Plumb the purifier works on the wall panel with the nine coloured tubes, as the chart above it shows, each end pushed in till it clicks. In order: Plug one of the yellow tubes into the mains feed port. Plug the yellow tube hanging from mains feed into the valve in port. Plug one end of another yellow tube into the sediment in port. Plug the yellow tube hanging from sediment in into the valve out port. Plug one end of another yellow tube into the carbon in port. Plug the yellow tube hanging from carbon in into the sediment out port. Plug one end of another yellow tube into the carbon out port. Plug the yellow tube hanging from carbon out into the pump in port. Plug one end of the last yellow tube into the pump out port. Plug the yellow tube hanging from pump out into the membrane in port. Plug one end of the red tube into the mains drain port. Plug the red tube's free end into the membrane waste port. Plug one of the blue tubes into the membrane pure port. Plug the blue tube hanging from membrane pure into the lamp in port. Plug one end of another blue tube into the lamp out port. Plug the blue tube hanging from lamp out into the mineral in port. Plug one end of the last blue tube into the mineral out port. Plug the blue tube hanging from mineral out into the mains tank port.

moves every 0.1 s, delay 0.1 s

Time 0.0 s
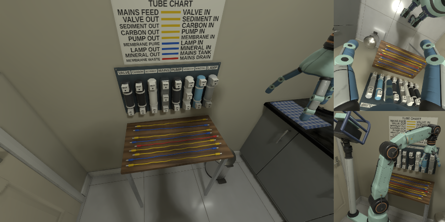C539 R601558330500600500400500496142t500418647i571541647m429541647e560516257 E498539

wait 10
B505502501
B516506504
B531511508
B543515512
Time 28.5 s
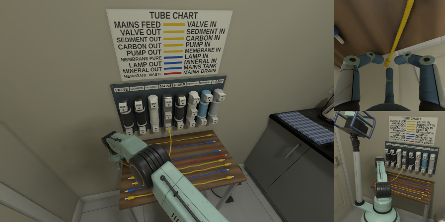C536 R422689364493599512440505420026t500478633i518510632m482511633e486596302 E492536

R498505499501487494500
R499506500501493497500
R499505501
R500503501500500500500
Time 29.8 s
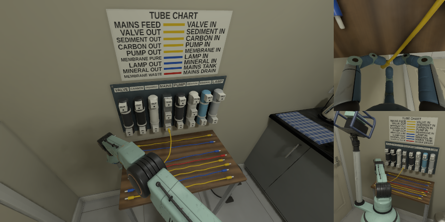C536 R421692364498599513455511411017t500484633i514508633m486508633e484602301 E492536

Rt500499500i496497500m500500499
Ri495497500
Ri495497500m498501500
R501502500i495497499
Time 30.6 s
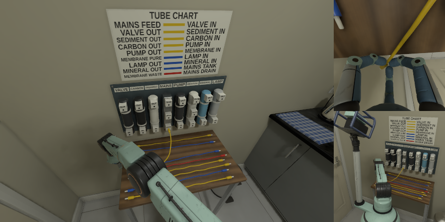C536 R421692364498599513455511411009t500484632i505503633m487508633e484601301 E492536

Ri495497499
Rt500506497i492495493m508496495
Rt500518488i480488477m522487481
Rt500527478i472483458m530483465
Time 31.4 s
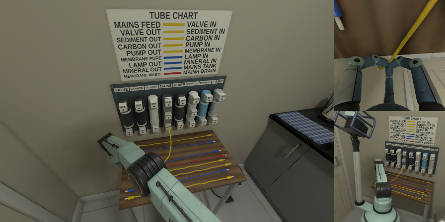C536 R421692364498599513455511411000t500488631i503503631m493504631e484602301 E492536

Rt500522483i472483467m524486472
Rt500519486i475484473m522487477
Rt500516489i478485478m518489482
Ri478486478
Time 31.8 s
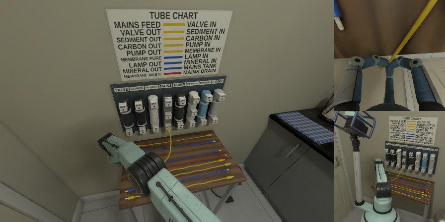C536 R421692364498599513455511411000t500489632i503504633m493505632e484602301 E492536

R500500500t500520484i474483470m522486475
R501497500t500523481i472482465m525485470
R502492500500501500500t500523480i471481463m525485468
R505485500501503501500t500520484i474483470m522486475
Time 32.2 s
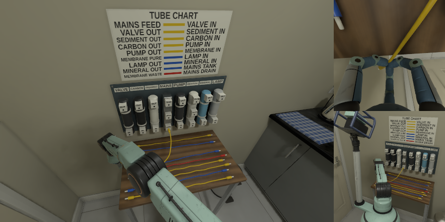C536 R422692363498599513455510411000t500489632i503504633m493505632e485600301 E492536

R510477500502507503500t500517487i477485476m519488480
R516469501504512505500t500514490i480486481m516490484
R521464501506517506500i479486480
R525459500508522508500t500516488i478485478m518489482
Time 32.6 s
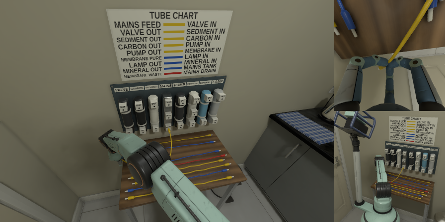C536 R427681364495598518443512419001t500488632i503504633m493505632e490578300 E492536

R527456501509525510500t500519485i475483472m521487477
R525455503509526510500t500522482i472482466m524485471
R521457506508525509500t500524479i470481461m526484467
R516462508507523508500t500526475i469480455m528483461
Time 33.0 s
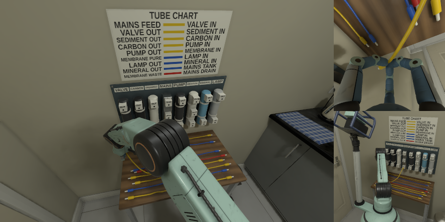C536 R437662366490594534416510447000t500489632i503504633m493505632e500555294 E492536

R512469508506519507500t500528472i467479449m530482456
R507478507504513505500i467479450
R504487505503508503500t500526475i468479455m528483460
R502495503501504501500t500524478i470480460m527484465
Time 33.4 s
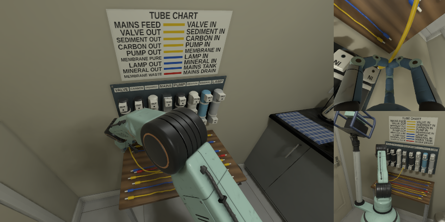C536 R442649369490590543405504470000t500490632i503504633m493505633e504549292 E492536

Rt500521482i472482467m524485471
Rt500518485i475483473m521487477
Rt500515489i479485480m517489483
Ri479485479m517489482
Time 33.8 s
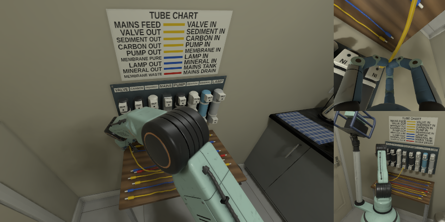C536 R442649370491589544404504472000t500489633i503504634m493505633e504549291 E492536

Rt500516488
hold
hold
hold
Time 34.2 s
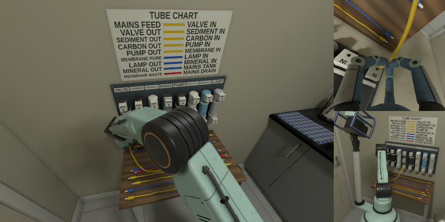C536 R442649370491589544404504472001t500489633i503504634m493505633e504549291 E492536

hold
hold
hold
hold
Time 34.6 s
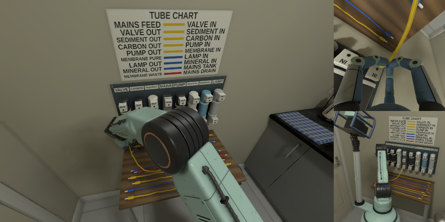C536 R442649370491589544404504472001t500489633i503504634m493505633e504549291 E492536

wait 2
R500500500501500500500
R500499501505503500500
R499498503508505501500
R498498505506503501500
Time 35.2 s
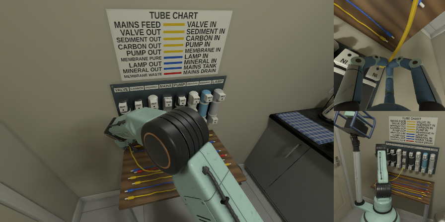C536 R442648370492587548403505475001t500489633i503504634m493505633e503548290 E492536

R499499506
R499500507
R499500508
R498500508
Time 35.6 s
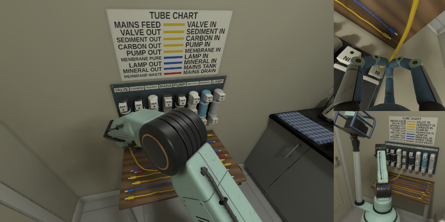C536 R441648373492585551403505476001t500489633i503504634m493505633e503550291 E492536

R498500510t500519485i476483473m521487477
R498501512t500522482i473482468m524485472
R498500513t500524479i471480462m526484467
R498500516t500526476i469479457m528483462
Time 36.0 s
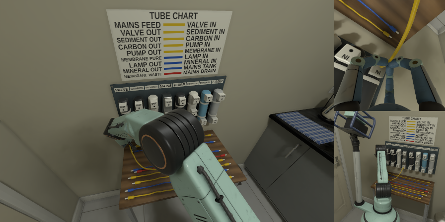C536 R441648376492586551403506476001t500489633i503504634m493505633e502552294 E492536

R498501515t500528473i468479451m530482457
R497500514t500528472i467478449m530482455
hold
R498500509
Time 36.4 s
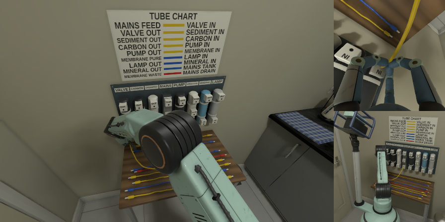C536 R440648378493586551403506477000t500489632i503504633m493505633e501553295 E492536

R499500504
R500500500
R501500498
hold
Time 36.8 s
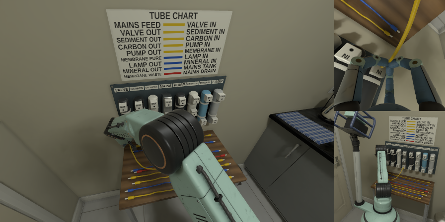C536 R441648376492585552403505476000t500490633i503504633m493505633e502551292 E492536

R500500499
Rt500526475i469479455m529483460
Rt500523479i471480462m526484467
Rt500521481i473481466m524485470
Rt500515487i481486477m518489479
Rt500501496i499497493m502498493
Rt500491500i514505499m490505499
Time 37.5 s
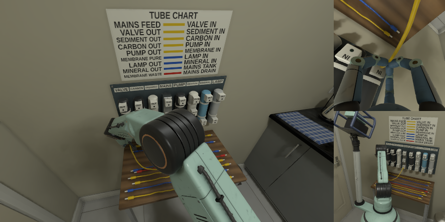C536 R441648375492585552403505476002t500488632i503505633m492505632e502551292 E492536

Rt500490500i517506499m489506500
Rt500491501i517507501
Rt500496500i508504501
Rt500499500i502501501
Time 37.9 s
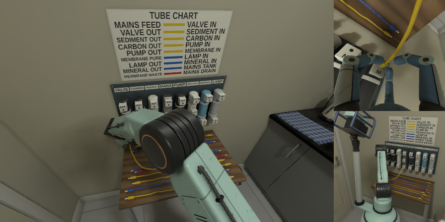C536 R441648375492585552403505476027t500478632i520511632m482510632e502551292 E492536

Rt500501500
Ri498500500
Ri499500500
R500500498
R501499496
R502496492
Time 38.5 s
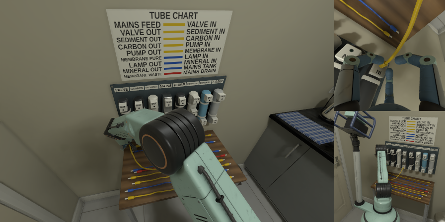C536 R441648375492585551403505476027t500479633i519511633m481511633e503550292 E492536

R502493487
R503491479499498500500
R505491472499495499500
R507492466498490497500
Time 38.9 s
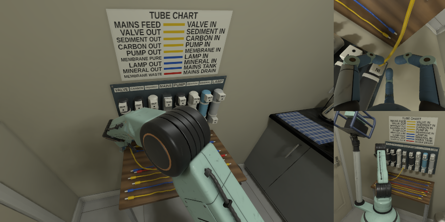C536 R442645367491586551404505474027t500479633i519511633m481511633e505544287 E492536

R507495463496485496500
R508498462494479494500
R509501462494474493500
R510504462493472493500
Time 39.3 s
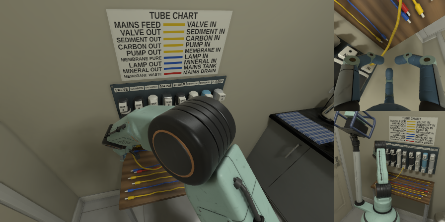C536 R446643351485589543414510450027t500479633i519511633m481511633e512535280 E492536

R511506463493472492500
R513510465493472492500
R513514467493472492500
R514519470493471492500
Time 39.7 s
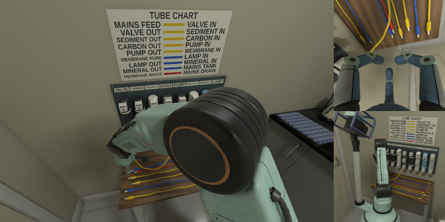C536 R451647335481594527444512418027t500479632i519511633m481511633e516531277 E492536

R513523474493471493500
R513528479492472493500
R512532485493472492500
R509534495494472492500
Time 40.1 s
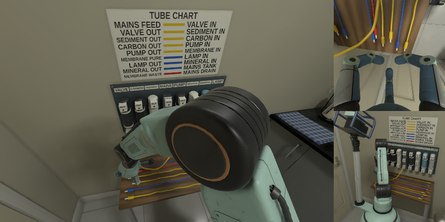C536 R457657324484598509483507402027t500479632i519511633m481511633e514534281 E492536

R506532505494474493500
R503527513495479495500
R501520517496485496500
R499513516498491498500
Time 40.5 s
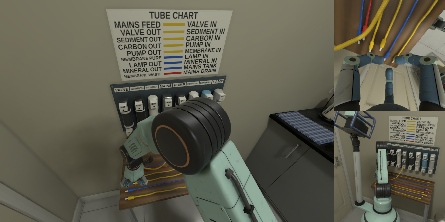C536 R459670326492600497518499402027t500479632i519511633m481511633e508544290 E492536

R499507513500496499500
hold
R500500502
R499499500500500500500
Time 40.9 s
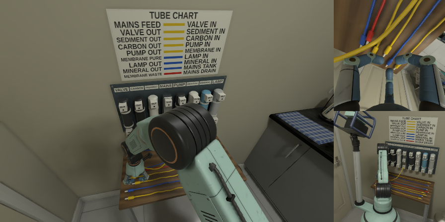C536 R459673330494600496524497403027t500479632i519511633m481511633e507547292 E492536

hold
R500500500
hold
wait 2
R502507500502500500500
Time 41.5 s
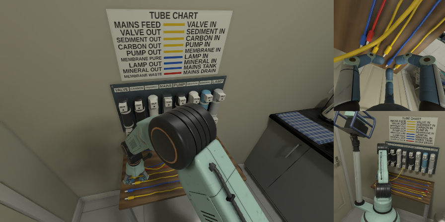C536 R459673331494600495524497403027t500479632i519511633m481511633e507547293 E492536

R504515499504499500500
R507524498506499500500
R508529498507500500500
R507527498505500500500
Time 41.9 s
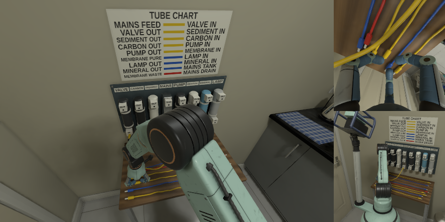C536 R461681330494600502525504403027t500479632i519511633m481511633e505550294 E492536

R504521500503500500500
R502515501
R501510501
hold
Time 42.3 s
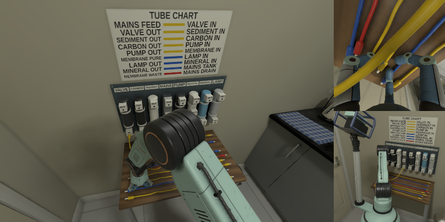C536 R463689330494600506525507403026t500479632i519511633m482511632e503554296 E492536

R500503500m500500501
hold
hold
Rm499501501
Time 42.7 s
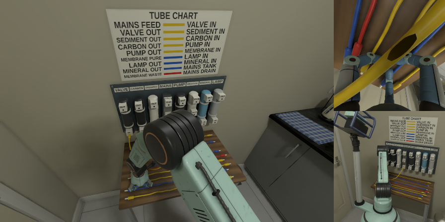C536 R463689331493600506525507403025t500479633i518511632m483510632e503554296 E492536

Ri500499500m499501501
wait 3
Rm498501501
Rt500503500i497498500m502499501
R499502500t500505500i496497500m504498500
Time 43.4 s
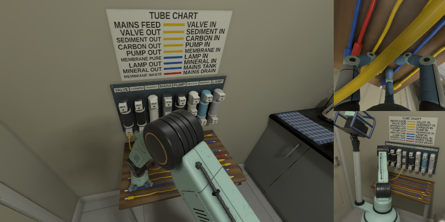C536 R463689331493600505525507403025t500480632i518510632m482510632e503554296 E492536

Rm504498500
R498502500t500504500i495498500m505498500
Rt500504500i495498500m505498500
Rt500498500i496498500m500501500
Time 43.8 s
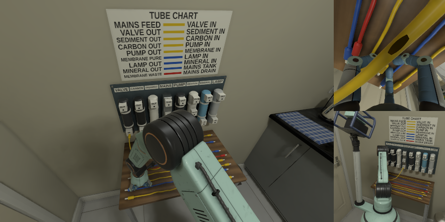C536 R462689330493600506525507403015t500485633i513508633m486508633e503554296 E492536

Ri496498500m499500500
Ri496497500
Ri496498500
Ri496498500
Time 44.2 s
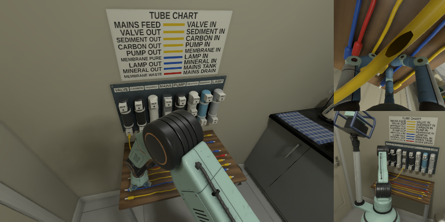C536 R462689330493600506525507403014t500482633i509505633m486508633e503554296 E492536

Ri495498500
Ri496497500
Ri496497500
Ri495497500
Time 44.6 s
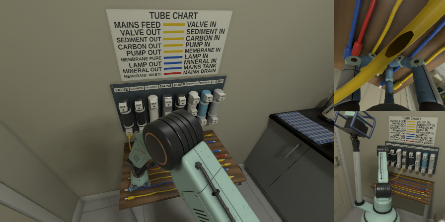C536 R462689330493600506525507403010t500482633i504502633m486508633e503554296 E492536

Rt500504498i496498496m504498497
Rt500516489i482490480m519489484
Rt500526479i473485462m529484468
Rt500527476i471482455m529484465
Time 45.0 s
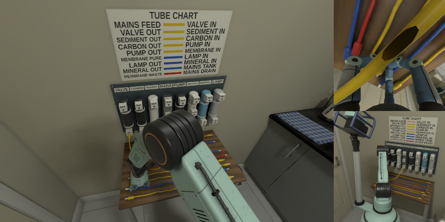C536 R462690330493600506525507403002t500485630i502502631m491505629e503554296 E492536

Ri470482457
Rt500525478
Rt500526478i469482458m528484464
Ri469481457m528484463
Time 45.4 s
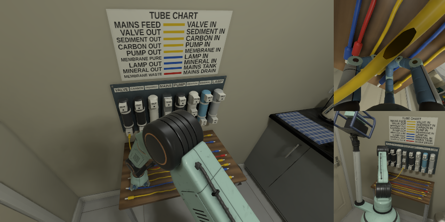C536 R462690330493600506525507403000t500487630i503502631m493504630e503554296 E492536

R501499500t500526477i469481456
R501497500t500526476i468480455m528483461
R500491500
R499485499i468480453m529483460
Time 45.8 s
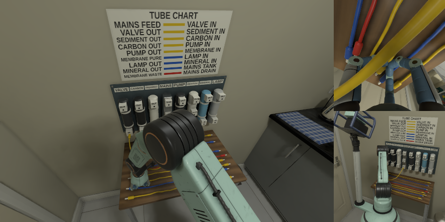C536 R462688330493600506525507403000t500488631i503502632m493504631e504553295 E492536

R498479498t500527475
R497476497
R497476494m529483459
R498477489500502500500
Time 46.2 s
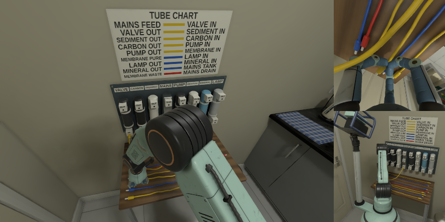C536 R461678329494600506525507403000t500488631i503503632m493505631e506546291 E492536

R502474485500506501500
R508471482500511501500
R514467487500519502500
R519463495500525503500
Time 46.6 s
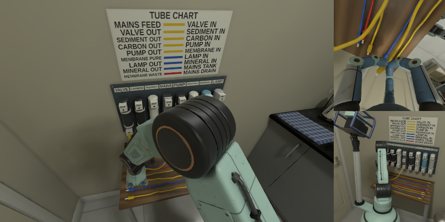C536 R464665323493599508508508401000t500488631i503503632m493504632e513536283 E492536

R522461509500528503500t500527474
R523463523500530503500
R520470536500530503500i467480452
R517477545500530503500
